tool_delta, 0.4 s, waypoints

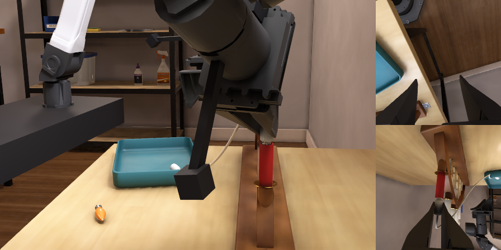R 79 116 479, 48 51 72, -84 1 55, 13. L 12 170 973, 6 100 0, 35 -2 94, 75. Camera 257, 0 23 97, 100 1 0

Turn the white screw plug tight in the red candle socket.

R500501500527500515496
